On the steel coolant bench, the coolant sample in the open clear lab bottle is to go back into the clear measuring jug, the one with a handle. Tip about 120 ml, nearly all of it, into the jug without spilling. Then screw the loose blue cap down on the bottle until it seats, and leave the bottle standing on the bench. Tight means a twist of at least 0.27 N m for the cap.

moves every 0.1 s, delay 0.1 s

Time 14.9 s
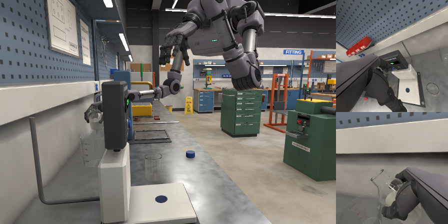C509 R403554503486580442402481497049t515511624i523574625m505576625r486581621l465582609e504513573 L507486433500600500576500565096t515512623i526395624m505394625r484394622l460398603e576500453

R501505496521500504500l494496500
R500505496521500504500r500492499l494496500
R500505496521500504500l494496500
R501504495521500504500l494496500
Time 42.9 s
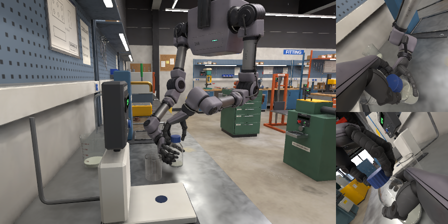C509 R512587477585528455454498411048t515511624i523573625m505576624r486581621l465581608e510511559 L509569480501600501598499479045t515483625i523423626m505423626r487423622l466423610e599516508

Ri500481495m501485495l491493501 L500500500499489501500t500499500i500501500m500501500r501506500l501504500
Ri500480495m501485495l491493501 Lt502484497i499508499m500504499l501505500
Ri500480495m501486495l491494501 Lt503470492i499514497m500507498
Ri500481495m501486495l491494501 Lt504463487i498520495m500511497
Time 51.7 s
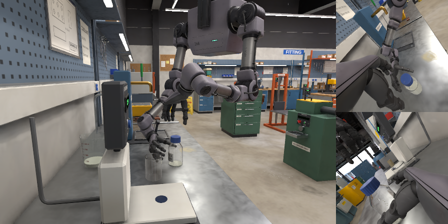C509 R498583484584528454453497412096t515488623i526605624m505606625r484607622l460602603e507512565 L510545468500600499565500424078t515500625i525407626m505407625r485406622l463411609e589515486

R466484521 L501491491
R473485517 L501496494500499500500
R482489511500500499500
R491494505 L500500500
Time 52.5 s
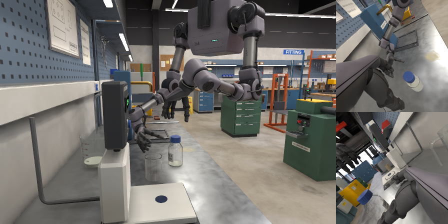C509 R483576492584528454453498412096t515488623i526605624m505606625r484607622l460602603e502513574 L511542465500600500569500427078t515500625i525407626m505407625r485406622l463411609e591514481

hold
hold
hold
hold
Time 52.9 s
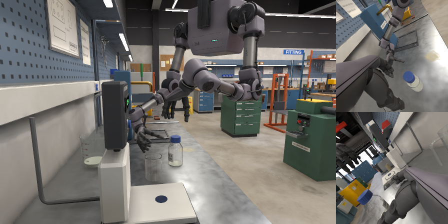C509 R483576492584528454453498412096t515488623i526605624m505606625r484607622l460602603e502513574 L511542465500600500568500427078t515500625i525407626m505407625r485406622l463411609e591514481

hold
hold
hold
hold
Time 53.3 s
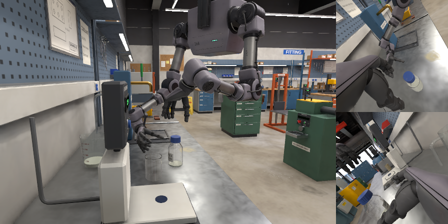C509 R483576492584528454453498412096t515488623i526605624m505606625r484607622l460602603e502513574 L511542465500600500568500427078t515500625i525407626m505407625r485406622l463411609e591514481

hold
hold
hold
hold
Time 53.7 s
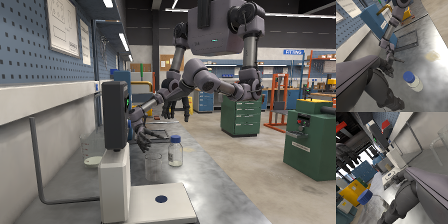C509 R483576492584528454453498412096t515488623i526605624m505606625r484607622l460602603e502513574 L511542465500600500568500427078t515500625i525407626m505407625r485406622l463411609e591514481

hold
hold
hold
hold
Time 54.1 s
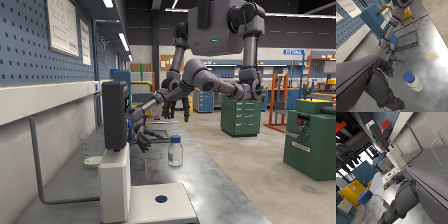C509 R483576492584528454453498412096t515488623i526605624m505606625r484607622l460602603e502513574 L511542465500600500568500427078t515500625i525407626m505407625r485406622l463411609e591514481

hold
hold
hold
hold
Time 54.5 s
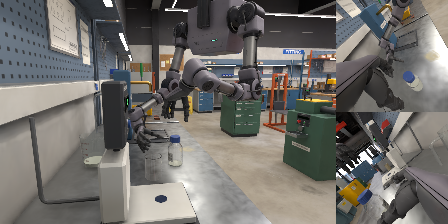C509 R483576492584528454453498412096t515488623i526605624m505606625r484607622l460602603e502513574 L511542465500600500568500427078t515500625i525407626m505407625r485406622l463411609e591514481

hold
hold
hold
hold
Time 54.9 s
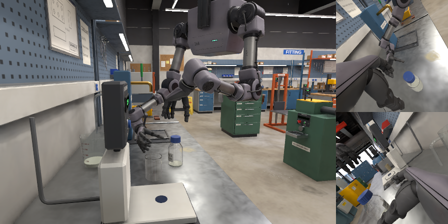C509 R483576492584528454453498412096t515488623i526605624m505606625r484607622l460602603e502513574 L511542465500600500568500427078t515500625i525407626m505407625r485406622l463411609e591514481

hold
hold
hold
hold
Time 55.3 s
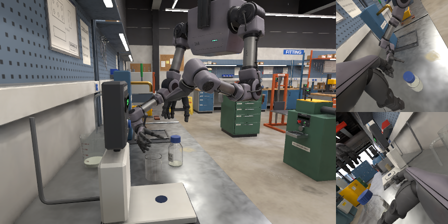C509 R483576492584528454453498412096t515488623i526605624m505606625r484607622l460602603e502513574 L511542465500600500568500427078t515500625i525407626m505407625r485406622l463411609e591514481

hold
hold
hold
hold
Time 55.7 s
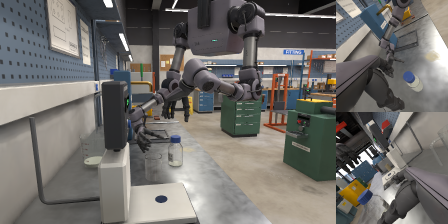C509 R483576492584528454453498412096t515488623i526605624m505606625r484607622l460602603e502513574 L511542465500600500568500427078t515500625i525407626m505407625r485406622l463411609e591514481

hold
hold
hold
hold
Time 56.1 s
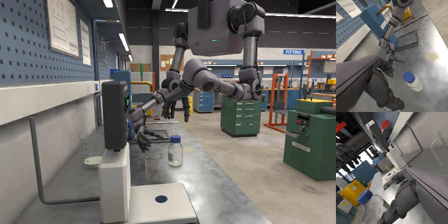C509 R483576492584528454453498412096t515488623i526605624m505606625r484607622l460602603e502513574 L511542465500600500568500427078t515500625i525407626m505407625r485406622l463411609e591514481

hold
hold
hold
hold
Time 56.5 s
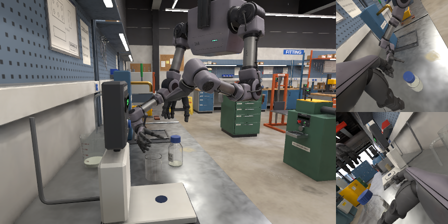C509 R483576492584528454453498412096t515488623i526605624m505606625r484607622l460602603e502513574 L511542465500600500568500427078t515500625i525407626m505407625r485406622l463411609e591514481

hold
hold
hold
hold
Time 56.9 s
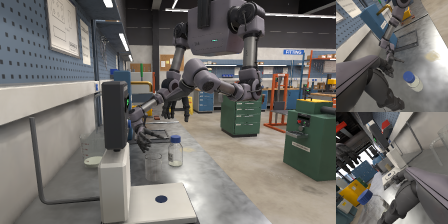C509 R483576492584528454453498412096t515488623i526605624m505606625r484607622l460602603e502513574 L511542465500600500568500427078t515500625i525407626m505407625r485406622l463411609e591514481

hold
hold
hold
hold
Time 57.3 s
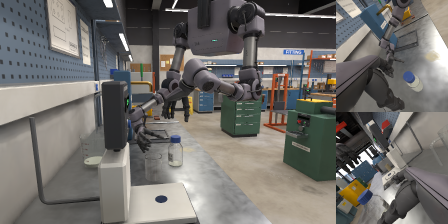C509 R483576492584528454453498412096t515488623i526605624m505606625r484607622l460602603e502513574 L511542465500600500568500427078t515500625i525407626m505407625r485406622l463411609e591514481

done
